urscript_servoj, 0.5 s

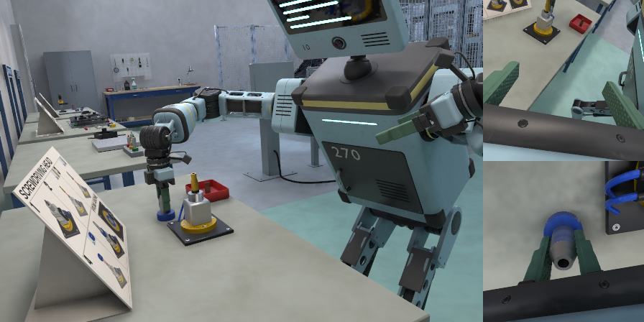R joints -45 121 65 92 -83 77 -142, 538 -399 43, 0 0 -100, 13 99 0, 29. L joints 53 57 21 137 -54 82 -10, 329 224 296, 15 -89 -42, -97 -21 9, 110. Torso joints 354. Base. Camera 1000 614 432, -59 -77 -24, -78 62 -7
servoj([-0.7936, 2.1086, 1.1338, 1.6011, -1.4500, 1.3416, -2.4808]) # right
rq_move(188) # right
servoj([0.9317, 0.9896, 0.3585, 2.3917, -0.9469, 1.4264, -0.1822]) # left
rq_move(0) # left
set_torso([0.354])
set_base([0.000, 0.000, 0.0000])

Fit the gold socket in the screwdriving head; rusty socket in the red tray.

servoj([-0.6626, 2.1183, 1.2306, 1.6177, -1.3790, 1.5455, -2.5768]) # right
rq_move(255) # right
servoj([0.9173, 0.9822, 0.3625, 2.3936, -0.9533, 1.4299, -0.1876]) # left
set_torso([0.357])
